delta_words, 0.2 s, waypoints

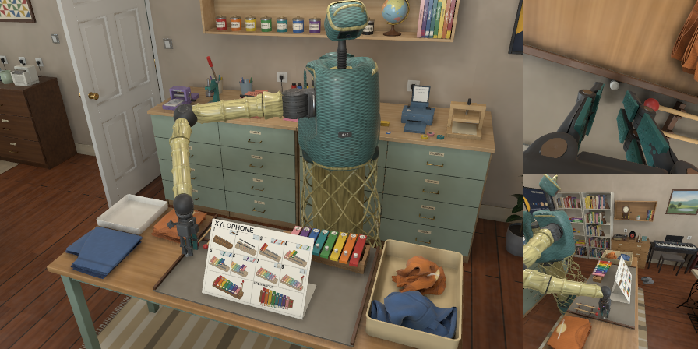R -376 1209 1562, -1 100 0, 38 0 93, 33. Base. Camera 1266, -2 48 88, 100 5 0

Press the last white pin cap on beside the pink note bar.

R left 2 down 29 ccw 1 open 1 B500500501
